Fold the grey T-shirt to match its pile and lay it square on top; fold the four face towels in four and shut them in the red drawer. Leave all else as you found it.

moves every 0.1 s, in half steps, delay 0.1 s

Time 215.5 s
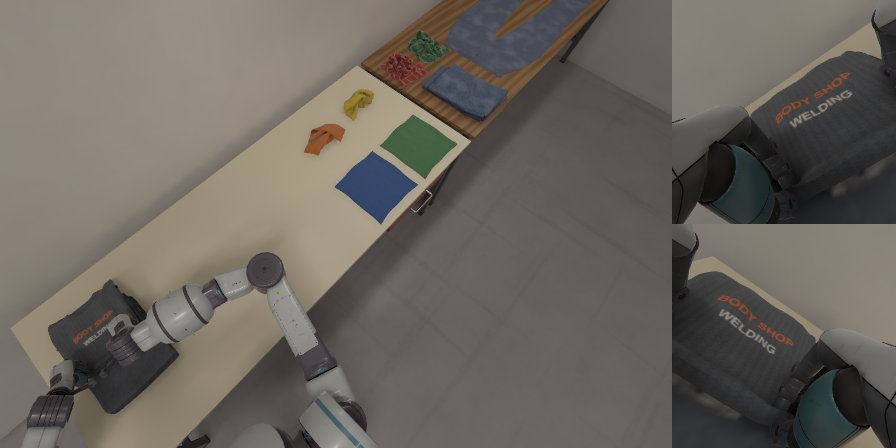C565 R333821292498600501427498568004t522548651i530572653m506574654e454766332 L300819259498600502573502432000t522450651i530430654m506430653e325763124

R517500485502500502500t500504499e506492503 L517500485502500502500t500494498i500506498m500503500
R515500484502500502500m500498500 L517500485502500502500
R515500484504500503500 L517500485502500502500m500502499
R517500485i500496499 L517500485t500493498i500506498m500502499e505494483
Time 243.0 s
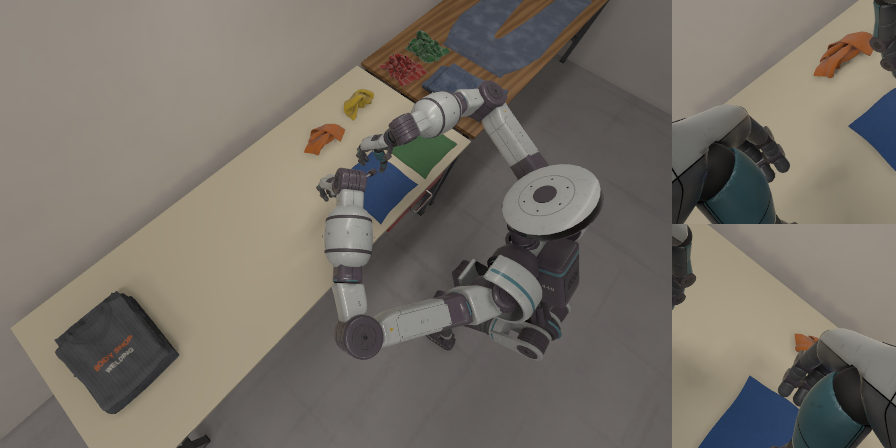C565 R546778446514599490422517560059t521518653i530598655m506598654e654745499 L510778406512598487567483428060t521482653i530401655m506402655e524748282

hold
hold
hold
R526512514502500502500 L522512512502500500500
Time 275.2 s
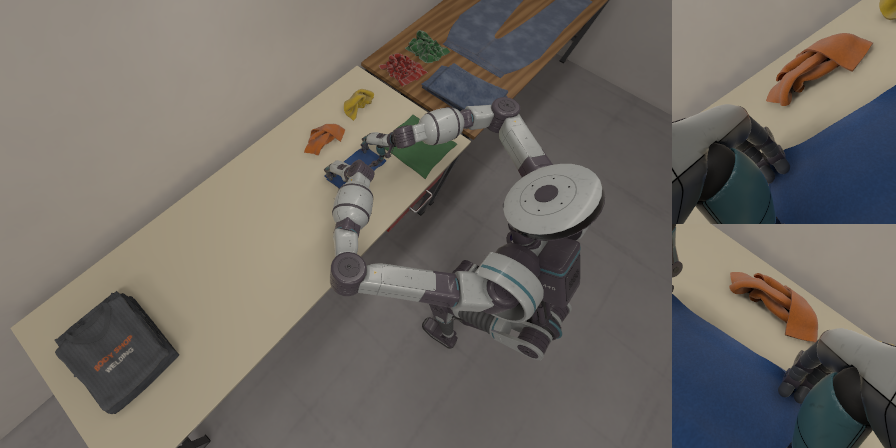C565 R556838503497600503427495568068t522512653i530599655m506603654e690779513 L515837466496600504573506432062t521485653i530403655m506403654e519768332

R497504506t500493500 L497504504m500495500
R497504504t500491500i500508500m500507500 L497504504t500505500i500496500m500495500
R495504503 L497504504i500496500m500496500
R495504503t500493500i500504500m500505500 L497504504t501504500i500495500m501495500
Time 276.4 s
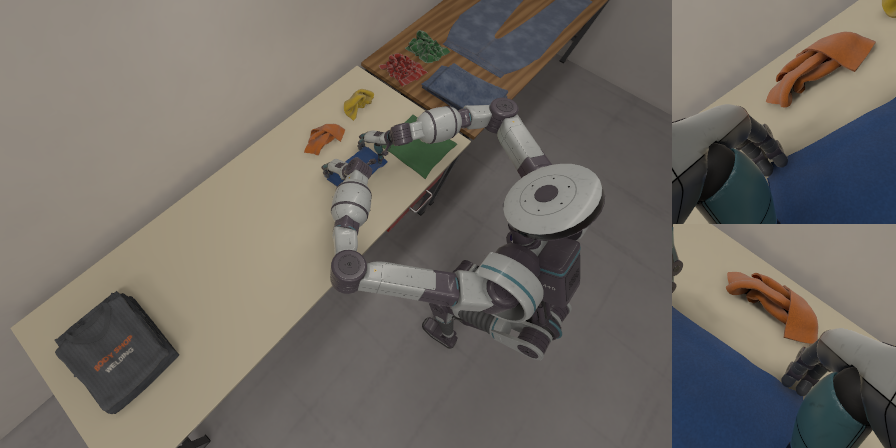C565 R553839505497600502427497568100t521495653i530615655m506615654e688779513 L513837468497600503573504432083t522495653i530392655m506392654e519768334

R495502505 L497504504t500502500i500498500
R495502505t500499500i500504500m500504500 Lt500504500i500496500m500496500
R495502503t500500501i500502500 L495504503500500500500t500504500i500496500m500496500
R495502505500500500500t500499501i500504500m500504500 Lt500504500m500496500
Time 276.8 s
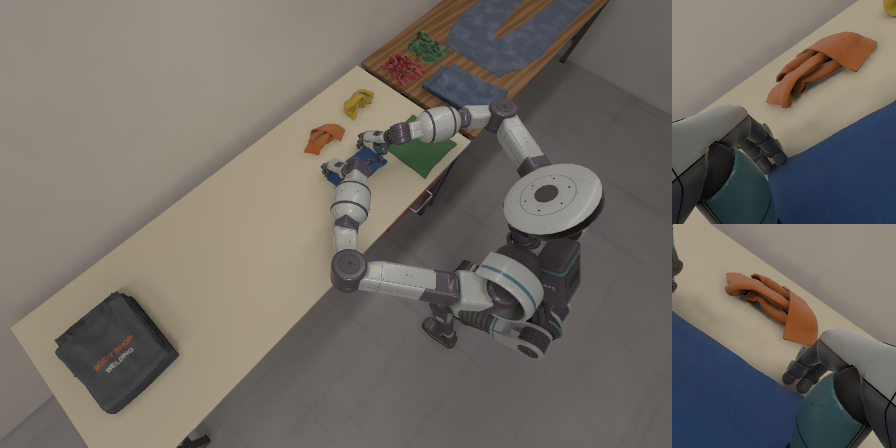C565 R553839506497600502427497568108t521491652i530620655m506619654e687780513 L513837469497600503573504432089t521498653i530389655m506389654e519768335

Rt500501501i500501500m500502500 L495504503t500504499i500497500m500497500
R497502504t500499499i500504500m500504500 Lt500504499m500497500
R495502503 L497504504t500504499i500497500m500497500
R495502505t500497499i500504500m500505500 L497504504t500503500m500497500
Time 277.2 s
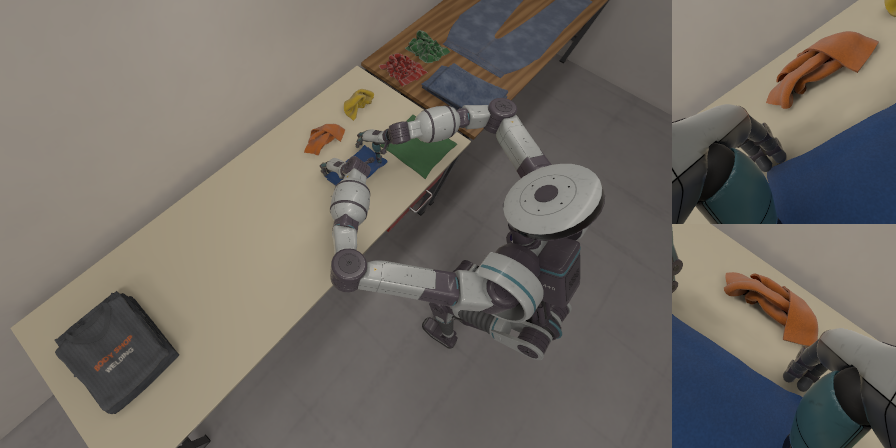C565 R552839507498600502427497568113t522490653i530624655m506623654e686780513 L512837469498600502573503432098t522503653i530385655m506384654e519768335

R495502505t500497499 L497502504e500494500
R497502504500500500500t500499500e498490502 L498502502
Rt500502500e498494500 Lt500500501
Rt500504501 Lt500499500
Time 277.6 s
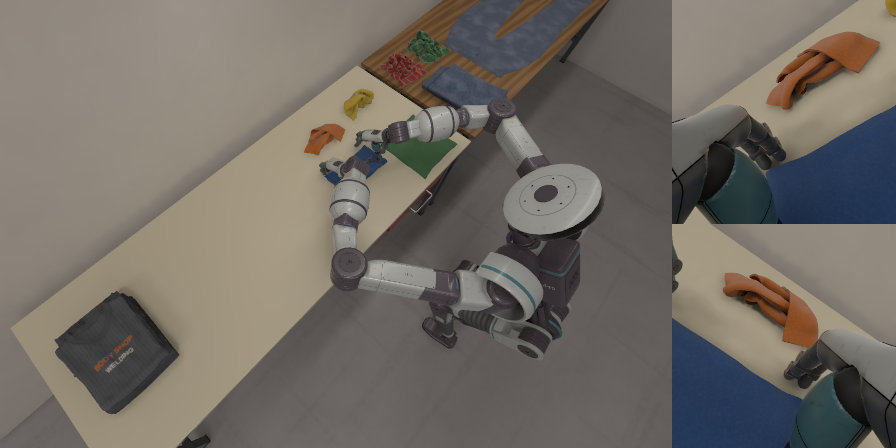C565 R551839508498600502427497568119t521486651i530626655m505628654e686779513 L511837470498600502573503432103t521506653i530383655m506382654e519767336

Rt500505501 Lt500498500
Rt500506501 Lt500496500i499502500m500502500
Lt500491501i499506500m500504500
Lt500488502i500508501m500505500
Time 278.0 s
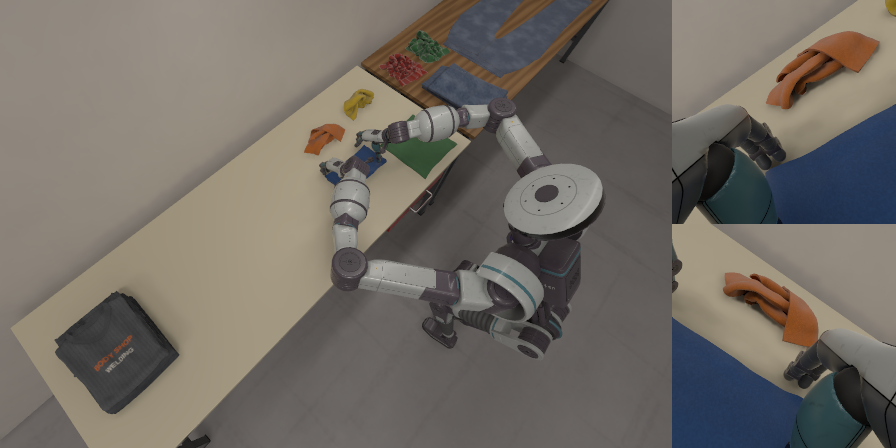C565 R551839508498600502427497568116t522490652i530626655m505628654e686779512 L512837470498600502573503432102t521505653i530383655m506382654e519767336

Lt500492501i500505500
Rt501501500 Lt500496500m500502500
Lt500499500i500499500
Li500499500m500502500
hold
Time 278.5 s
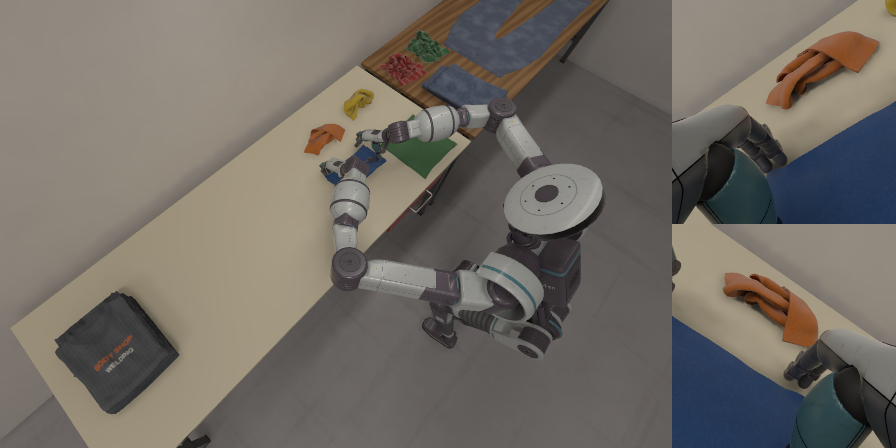C565 R551839508498600502427497568114t522493652i530626655m505628654e686779512 L512837470498600502573503432089t521498654i530389655m506387654e519767336

hold
Lt500499500
Lt500500499
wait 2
R500488498t500503501i499499500m500498500 L498490498i500499500
R501474496t499503502i499500500 L499476496m500499501
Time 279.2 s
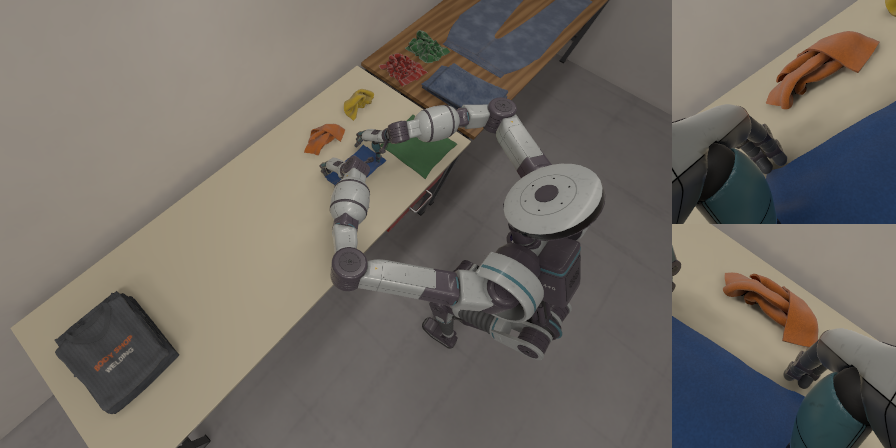C565 R551839508498600502427497568114t522493652i530626655m505628654e686779512 L512837470498600502573503432089t521499653i530389655m506388654e519767336

R499464494t499501501i500498499m500495500 L499466494i500497499m500497500
R499466492t499501500i500500499m500495500 L502466490t500498501i500499500m500499500
R499468492500496500500i500498499m500495500 L502466488500502500500
R499474492500490500500t500503500i500496500m500495500e502482502 L500466488500506500500t500497500i500503500m500502500
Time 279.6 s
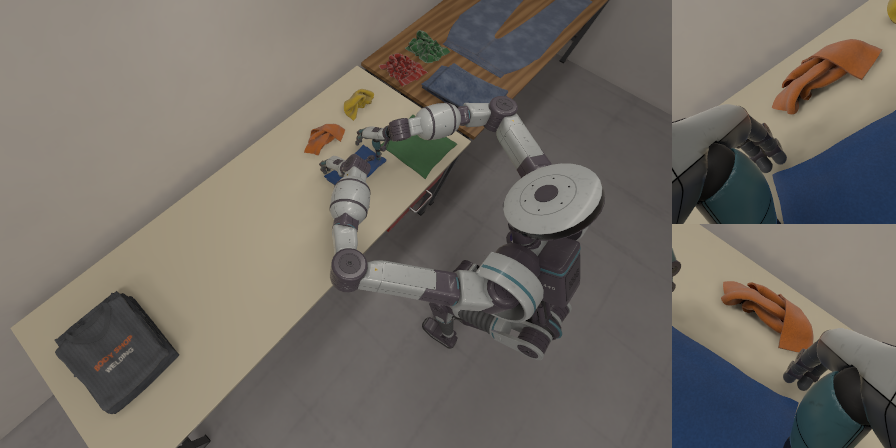C565 R551833507497600502427497568107t521495654i530623655m506623654e686777513 L512831468497600503573504432091t521498653i530387654m506386654e519765334

R496476489500480500500t500503500i500495500m500495500 L497466483498512498500t500499500i500501500m500501500e498480475
R494476485500470500500i500499500m500499500 L496466477498518498500t500496500i500502500m500501500e497480467
R491474482500464500500t500507501i500497501m500498500 L495464471498522498500t500499500m500501500e497478455
R491478480500464500500t500501500i500498500m500497500 L494466464498524498500t500496500i500505500m500505500
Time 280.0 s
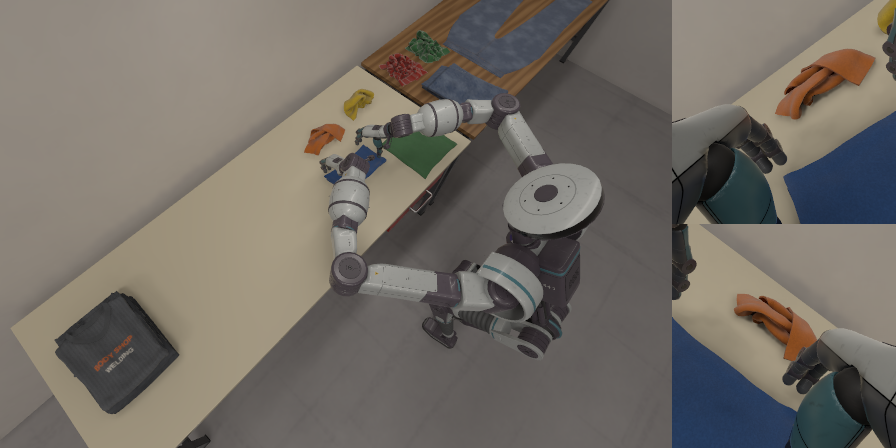C565 R550827504497600502419497558099t521498654i530618655m506618654e687773513 L511824465498600502568503426086t521495653i530389655m506388654e519761329

R485476479500464502500t500503500i500496500m500495500 L492464464498522498500t500496500
R486480477500464502500t500501499i500497499m500495500 L490466462498522498500i500505500m500505500
R486484477498464500500t500502499i500497499m500495500 L492468462498522498500t500496500i500505500m500505500
R485486479498464500500t500503500i500496500m500495500 L494470463498522498500i500505500m500505500
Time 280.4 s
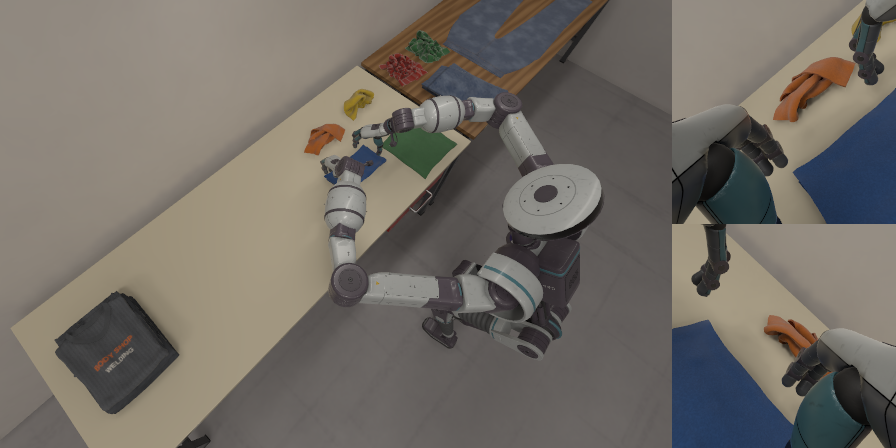C565 R548823500497600502407496535091t521502654i530614655m506614654e688773513 L510817458499600501555502416077t522491653i530394655m506393655e518759319

R483488479498464502500t500505500i500494500m500495500e490496498 L498472463498522498500t500497500i500505500m500505500
R485492481500464502500t500505500i500494500m500495500 L500476465498522498500t500496500i500505500m500505500
R487496484500466500500t500504500i500495500m500496500 L503478470498520498500t500496500m500505500
R489500484500466500500t500504500i500495500m500496500 L507480473496518497500t500496500i500503500m500504500
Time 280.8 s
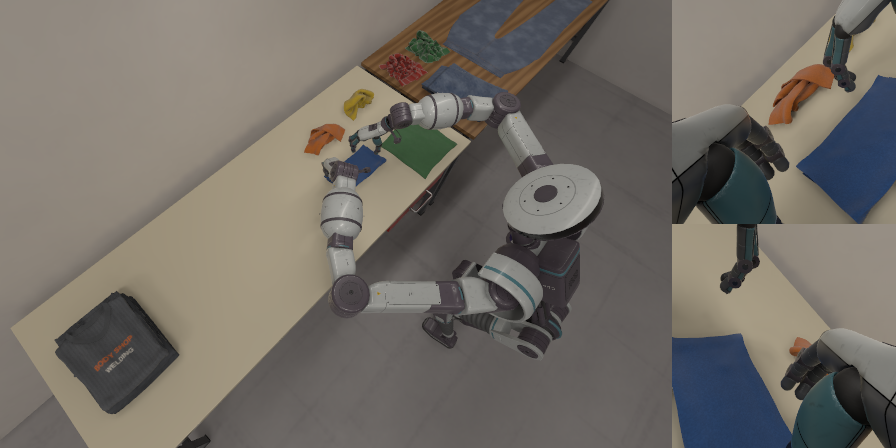C565 R545821496496600501401496510080t522507653i530608654m506607654e686772513 L509811450499600501541501409067t522487653i530400655m506399655e519758311

R489502484498464500500t500504500m500497500 L510480475496516497500t500496500
R489500484498464500500t500504500i500496500m500496500 L510482475496514499500t500496500i500502500m500502500e503486482
R488500486498464500500t500504500i500497500e479508494 L510482475496514499500t500499500m500501500
R488502486500464502500t500501500i500498500m500499500 L508482475496514497500t500496500i500504500m500503500
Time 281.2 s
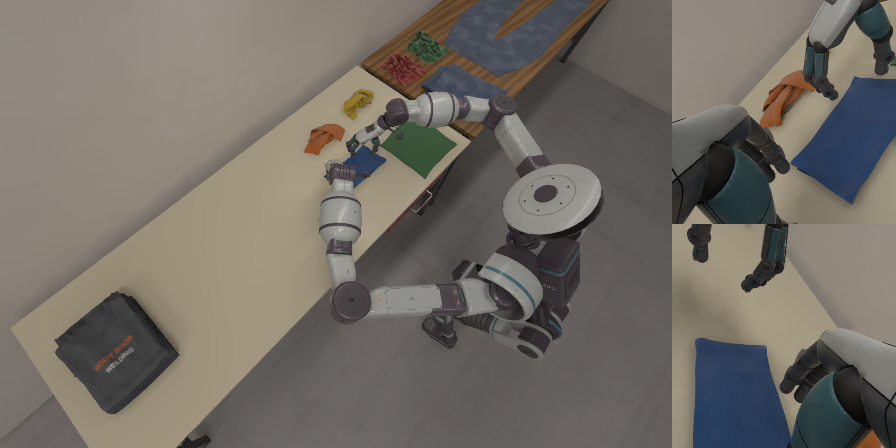C565 R542820492497600500401497485071t522511653i529603654m506603654e682774512 L511807445500600499530499405059t522482653i530403655m506403655e519757306

R488502486500464502500t500505500i500496500m500498500 L510482475496514497500t500498500i500501500m500502500
R489504484500464500500t500502500i500497500m500497500 L510484475496514499500t500498500i500502500
R488504486500466498500t500505500i500497500m500496500 L510486477496514499500t500494499i500504499m500502499
R488504486500466500500t500501500m500499500 L510488477494514497500t500497500i500501500m500501500
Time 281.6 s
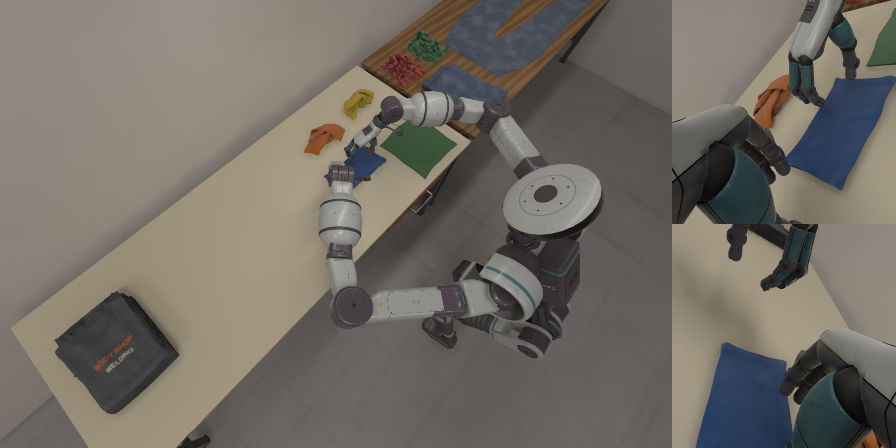C565 R540821489496600499408496460064t522515653i529599654m506600654e677777511 L513804439500600496520496402054t522480653i530406655m506405655e520756302

R488506486498464500500t500505500i500496500m500499500e460508487 L512488478494514497500t500497500i500502500m500502500
R488506488498464500500t500502500i500497500m500497500 L512488478496514499500t499500500i500499500m500501500
R488508488500464498500t500504500i500496500m500495500 L514490476496514499500t500498500i500502500
R490508488500466500500t500501500i500499500m500499500 L512492478496514499500t500501500i500499500
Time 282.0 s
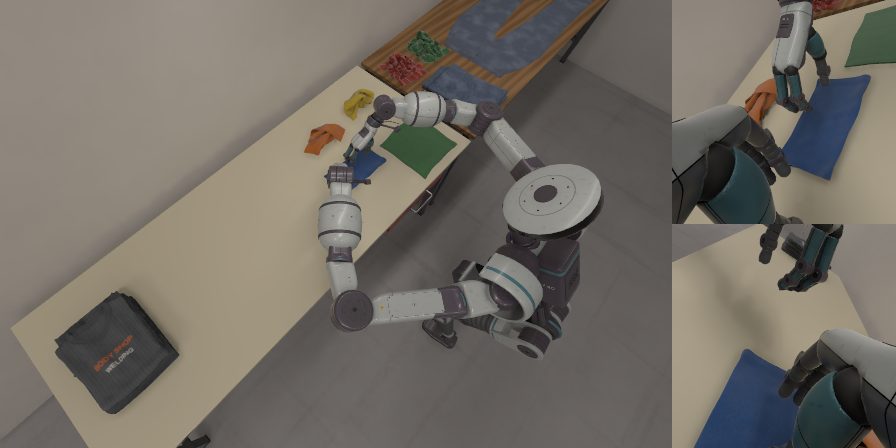C565 R538822486497600498421496439057t522519653i529595654m506598654e669780508 L516801435500600493510493401048t522476653i530408654m506407654e520756299

R493506493500478500500t500505500i500497500m500499500 L509496485t500501500
Rt500502500i500499500m500498500 Lt500501500i500499500
Rt500502500i500498500m500498500
Rt500506499i500496499m500496499
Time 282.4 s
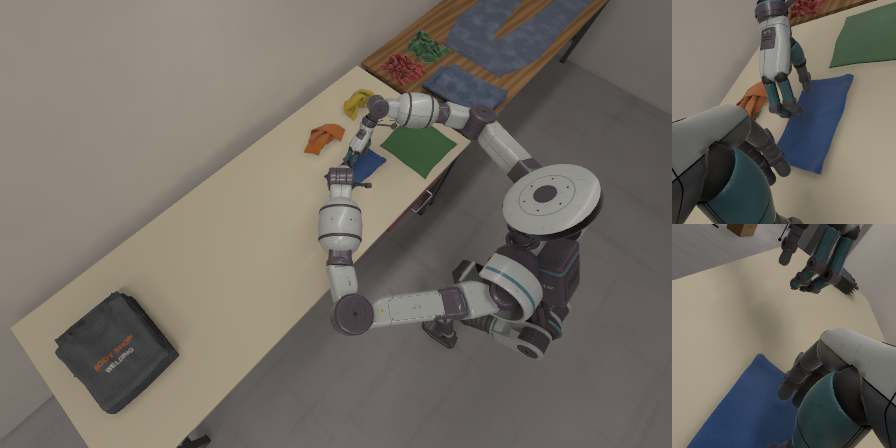C565 R536823485497600497432496426051t522522653i529593654m506595654e663782506 L517800431500600492504492400049t521476653i530408654m506407654e520756297

Rt499500500i500501500m500499500
Rt500499500
R500508498500502500500m500501501
R501522496500504500500t500499500m500501500
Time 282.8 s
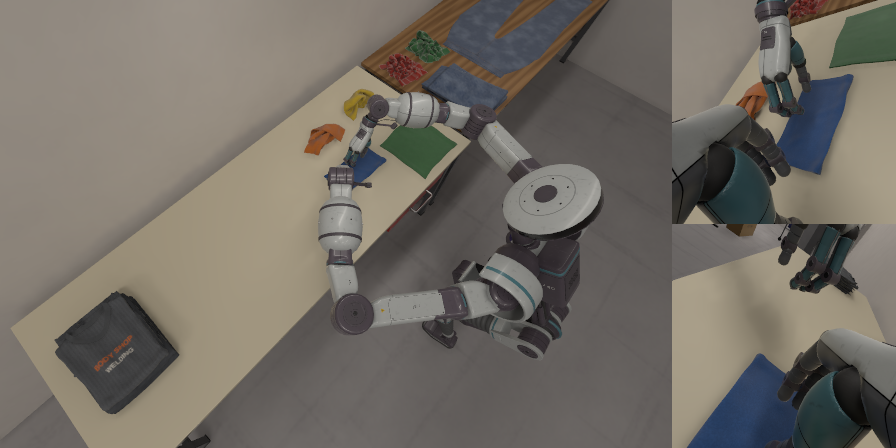C565 R536823485497600497432496427048t521524653i529593654m506592654e663782506 L517800431500600491504491400049t521476653i530408654m506407654e520756297

R501534496500504500500
R500538498500504500500
R500530498500504500500
Re504500501
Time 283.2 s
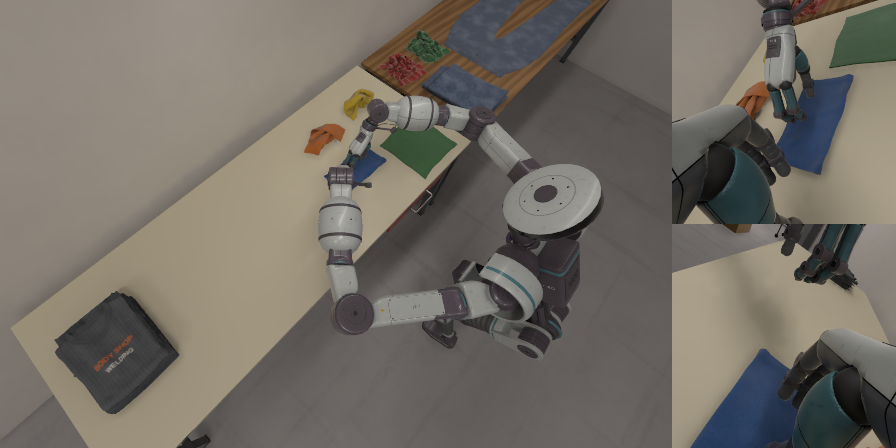C565 R536829484497600497430496428050t521523653i529593654m506593654e664785506 L517800431500600491504491400049t521476653i530408654m506407654e520756297

R502502500
hold
L500502500
R498500500
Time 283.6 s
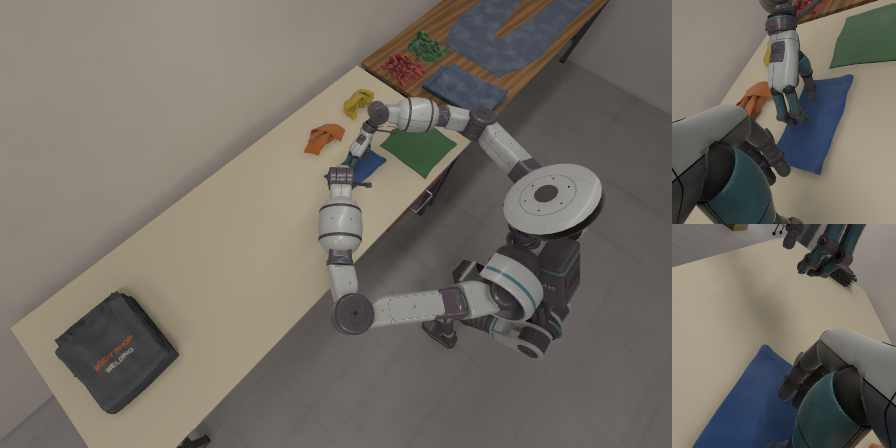C565 R537831484497600497430496429050t521523653i529593654m506593654e665785506 L517800431500600491504491400049t521476653i530408654m506407654e520756297

hold
R498498500
hold
hold
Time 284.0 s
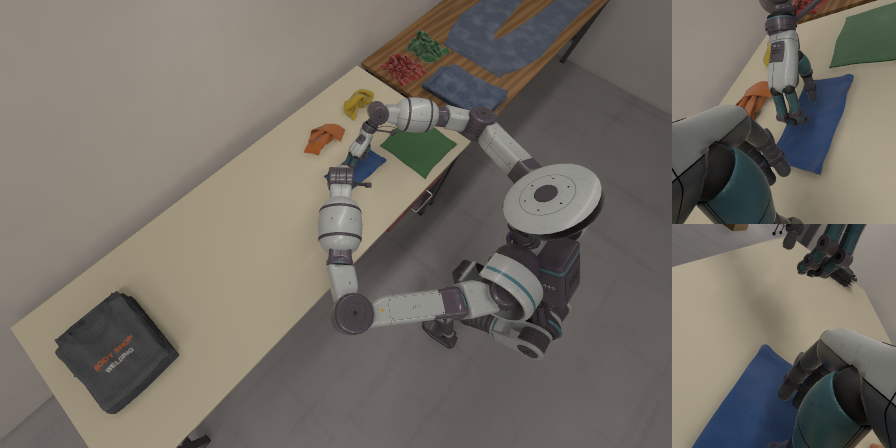C565 R536831484497600497430496429050t521523653i529593654m506593654e665785506 L517800431500600491504491400049t521476653i530408654m506407654e520756297

hold
R500518500
R500536500
R500540500
R500528500
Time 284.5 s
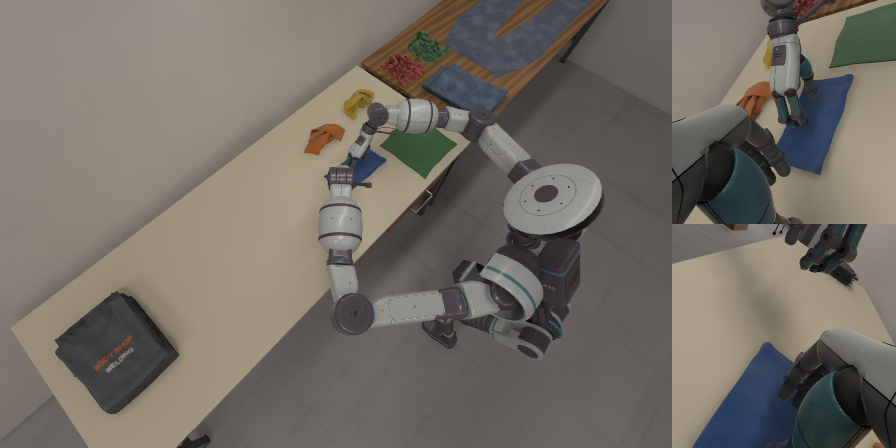C565 R536834484497600497430496429050t521523653i529593654m506593654e665787505 L517800431500600491504491400049t521476653i530408654m506407654e520756297

R500520500
R500518500
hold
hold
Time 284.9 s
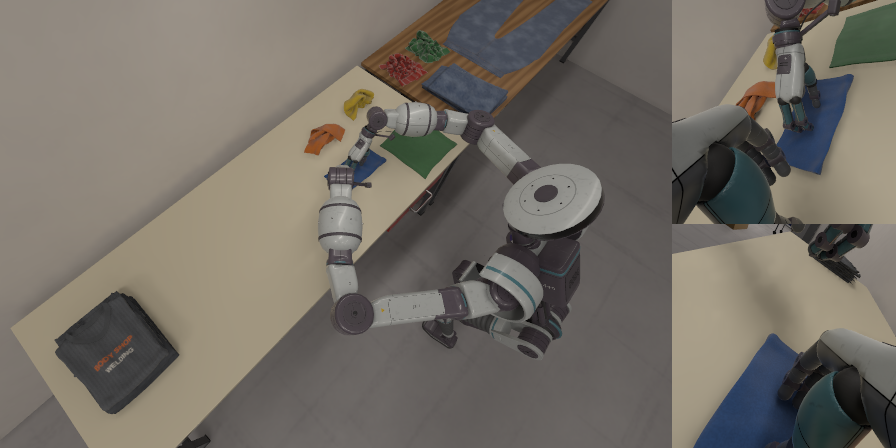C565 R536839484497600497430496429050t521523653i529593654m506593654e665789505 L517800431500600491504491400049t521476653i530408654m506407654e520756297

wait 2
Rt500501500i500499500m500499500
Rt500502500
Rt500507500i500496500m500498500
Rt501511498i500493499m500497499
Rt501512498i500493499m500496499
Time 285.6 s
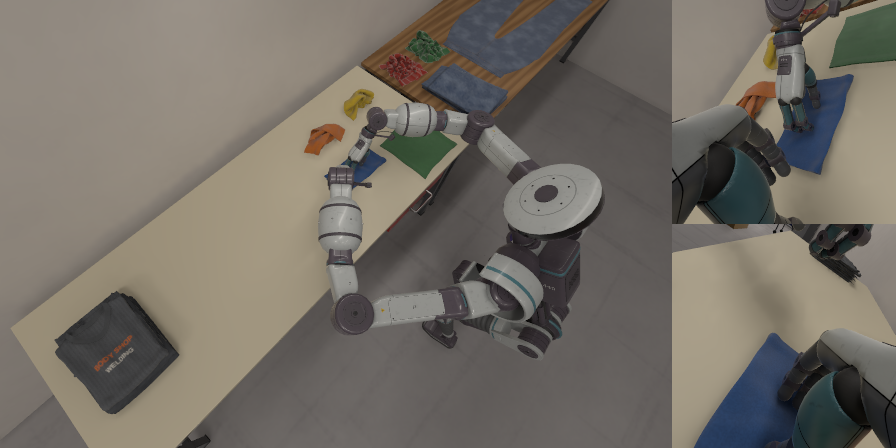C565 R536839484497600498430496429047t521525653i529592654m506592654e665789505 L517800431500600491504491400049t521476653i530408654m506407654e520756297

R500504500t501510498i500494499m500496499
R500504500i500496500m500496500
Rt500504500i500496500m500497500
Rt500503500i500496500m500497500
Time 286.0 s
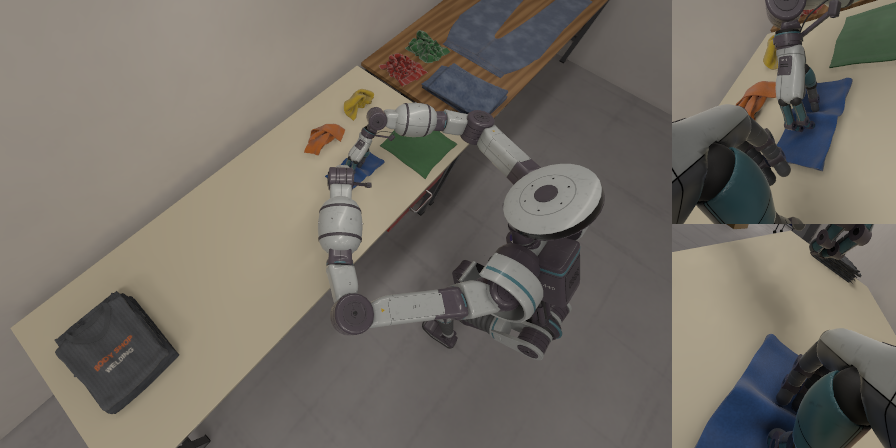C565 R536839484497600497430496429029t522537651i529585653m506588653e665790505 L517800431500600491504491400049t521476653i530408654m506407654e520756297

Rt500504500i500496499m500497500
Rt500504499i500496499m500496500
Rt500504499
Rt500504500i500497500m500497500
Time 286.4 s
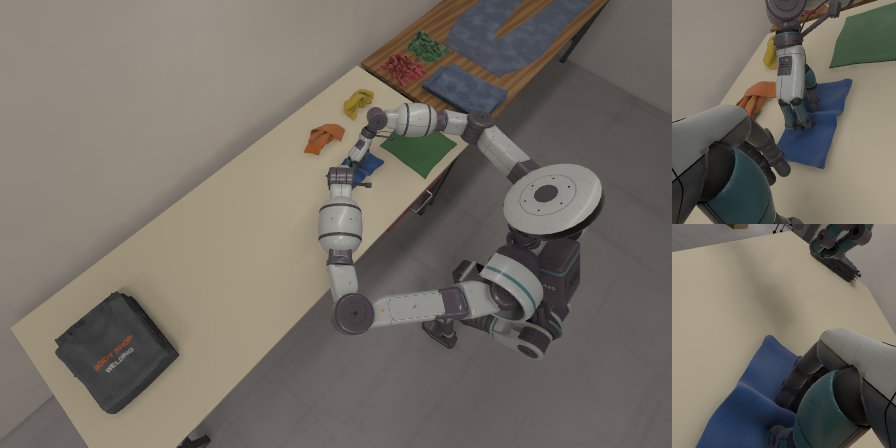C565 R536839484497600497430496429021t522540651i529581653m506584653e665790505 L517800431500600491504491400049t521476653i530408654m506407654e520756297

Rt500503500
Rt500503500i500497500m500498500
Rt500504499i500496499m500497500
Ri500496499
Rt500505499i500495499m500497500
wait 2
Rt501505499i500495499m500498499
hold
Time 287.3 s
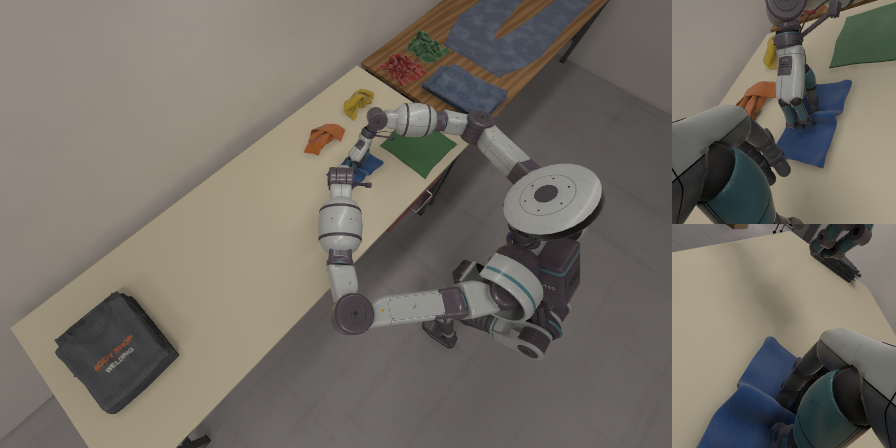C565 R536839484497600497430496429014t522543651i529578654m506578653e665790505 L517800431500600491504491400049t521476653i530408654m506407654e520756297

hold
Rt501505499i500495499m500498500
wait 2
Rt501506499i500494499m500498500
R500500500
R500490500
R500476502t501507498i500494498m500498499e499480504
R500466502i500495499m500498500
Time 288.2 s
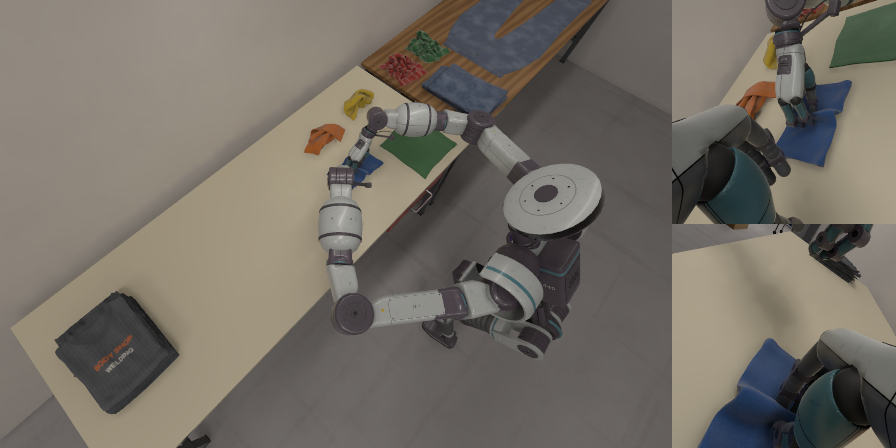C565 R536838484497600497430496429009t521546651i530575654m506576653e665789505 L517800431500600491504491400049t521476653i530408654m506407654e520756297

R500464500
R500466498
R500466500t502506499m500498500
R500466500i500495498m500498499
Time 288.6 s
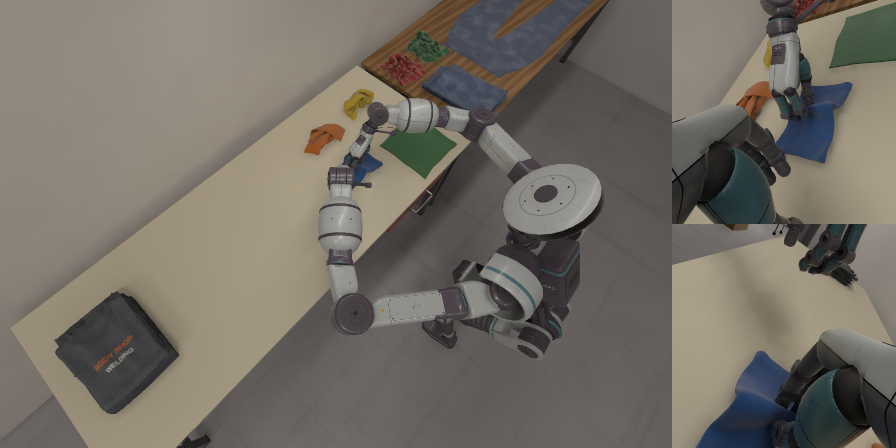C565 R536831484497600497430496429008t521546651i530574654m506575654e665785506 L517800431500600491504491400049t521476653i530408654m506407654e520756297

R500466500m500497499
R500466500t501507498i500494498
R500466498
R500466498e498476502
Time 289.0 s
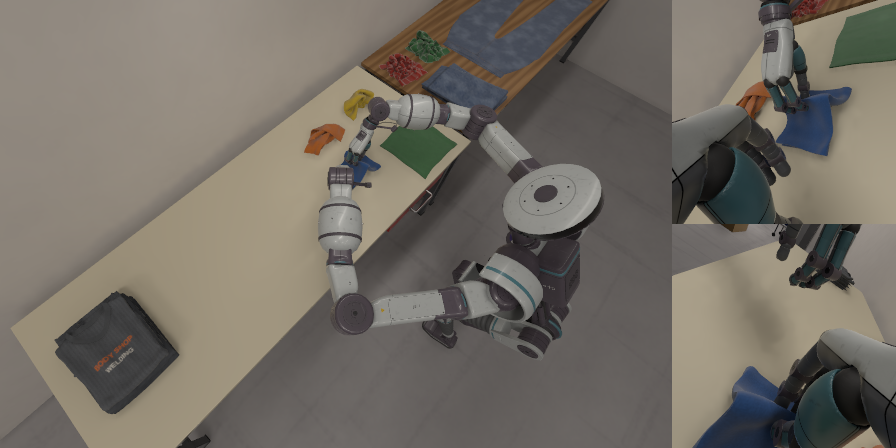C565 R536824484497600497429496429007t521546652i530574654m506574654e665783506 L517800431500600491504491400049t521476653i530408654m506407654e520756297

R500466500
R500466502
R500468500
R500466500
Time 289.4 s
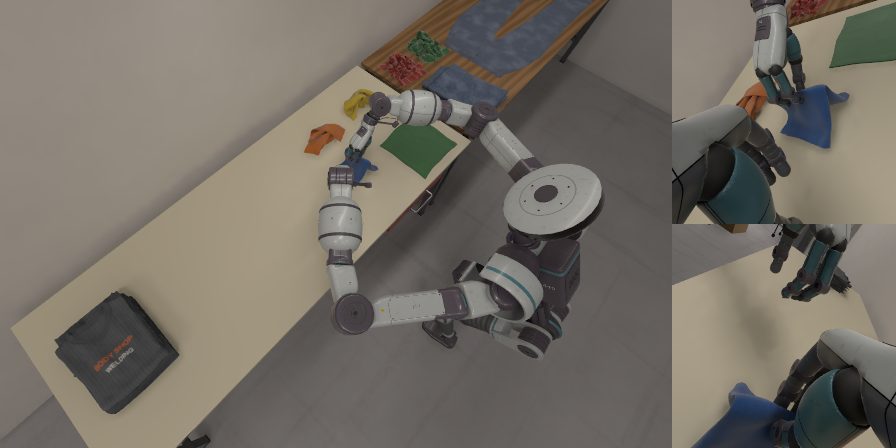C565 R536817484497600497430496429007t521546652i530574654m506574654e664779506 L517800431500600491504491400049t521476653i530408654m506407654e520756297

R500466500
R500466500
R500466498
R500466500
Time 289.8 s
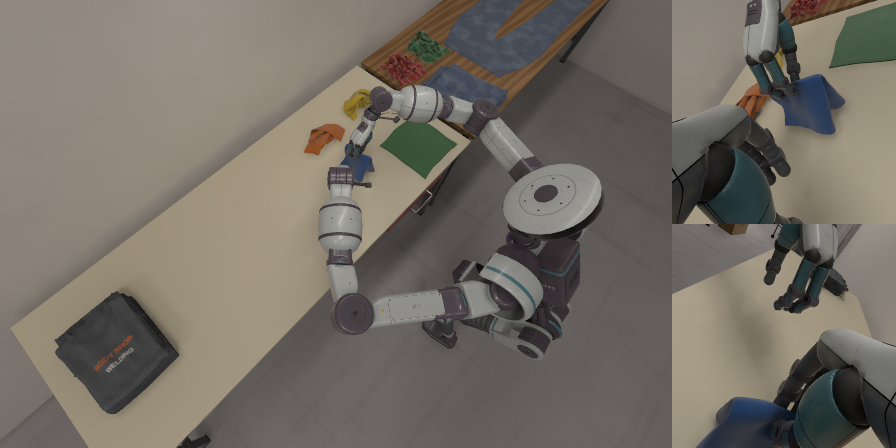C565 R536810484497600497429496429007t521546652i530574654m506574654e664776506 L517800431500600491504491400049t521476653i530408654m506407654e520756297

R500466500e498478500
R500466500e498478500
R500468500e496478499
R500480500e496488499
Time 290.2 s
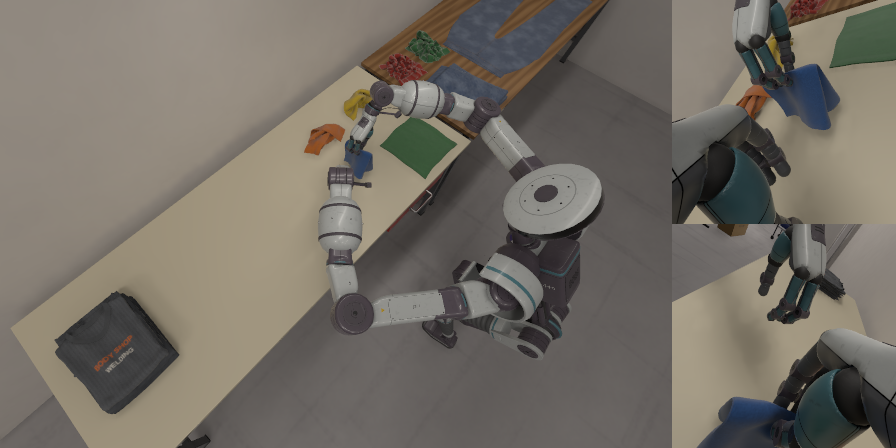C565 R536803484497600497429496429007t521546652i530574654m506574654e663772506 L517800431500600491504491400049t521476653i530408654m506407654e520756297

hold
hold
hold
hold
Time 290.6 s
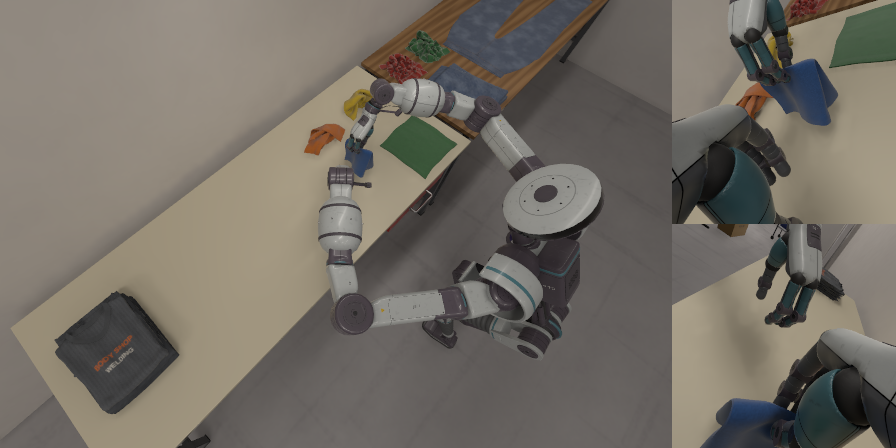C565 R536802484497600497429496429007t521546652i530574654m506574654e663770506 L517800431500600491504491400049t521476653i530408654m506407654e520756297

hold
R500500498
R502500498
hold
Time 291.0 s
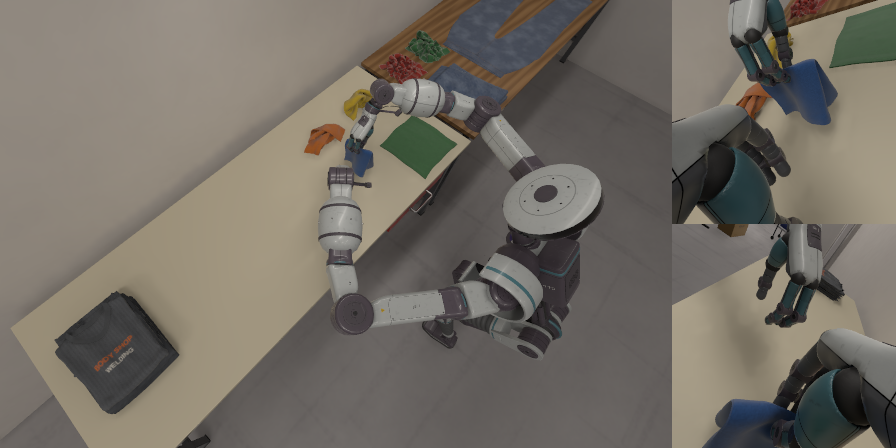C565 R536802484497600497429496429007t521546652i530574654m506574654e663770506 L517800431500600491504491400049t521476653i530408654m506407654e520756297

hold
hold
hold
hold
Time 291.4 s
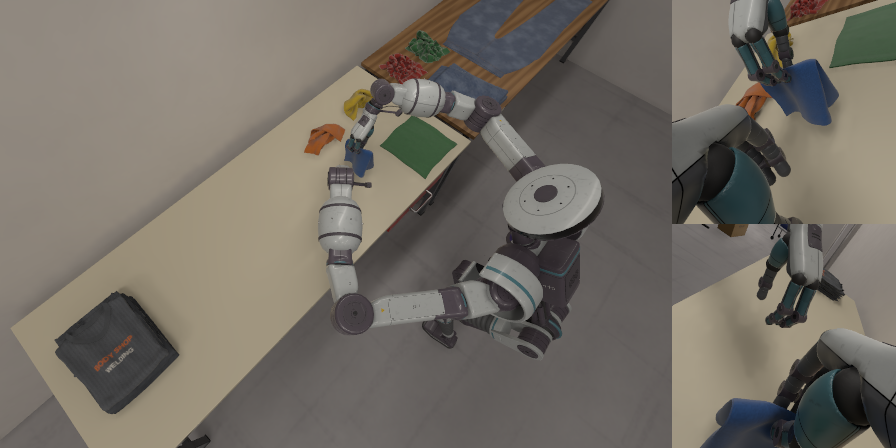C565 R537802484497600497429496429007t521546652i530574654m506574654e663770506 L517800431500600491504491400049t521476653i530408654m506407654e520756297

hold
hold
hold
hold
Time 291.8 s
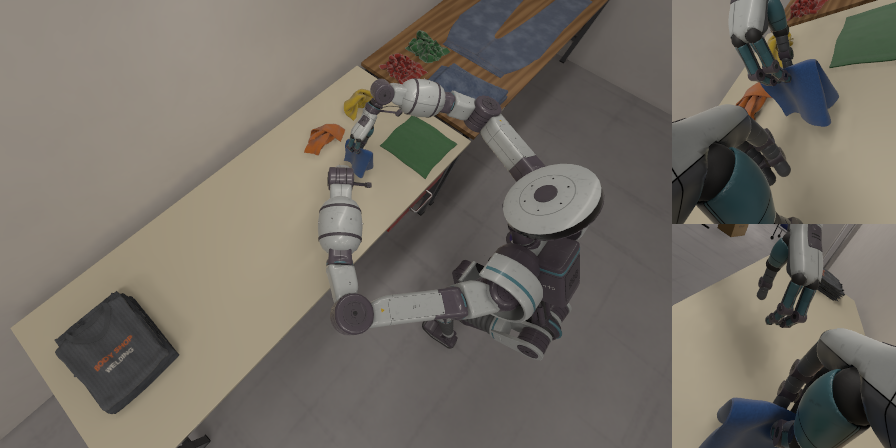C565 R537802484497600497429496429007t521546652i530574654m506574654e663770506 L517800431500600491504491400049t521476653i530408654m506407654e520756297

hold
hold
hold
hold
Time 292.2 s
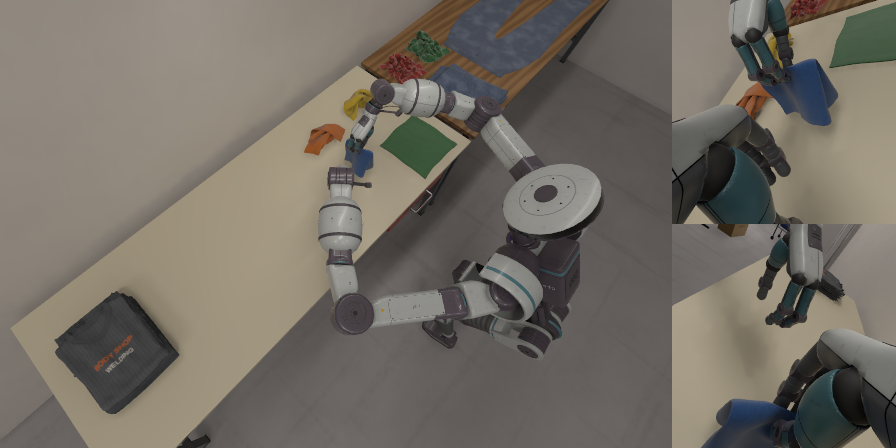C565 R537802484497600497429496429007t521546652i530574654m506574654e663770506 L517800431500600491504491400049t521476653i530408654m506407654e520756297

hold
hold
hold
hold
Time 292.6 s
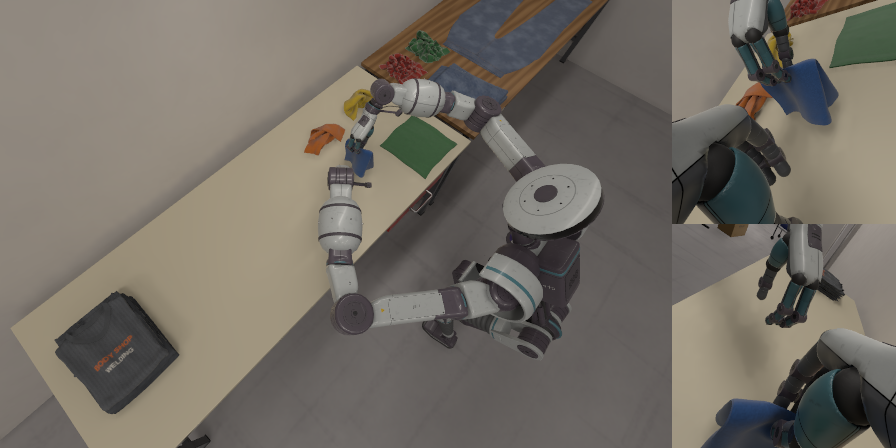C565 R537802484497600497429496429007t521546652i530574654m506574654e663770506 L517800431500600491504491400049t521476653i530408654m506407654e520756297

hold
hold
hold
hold
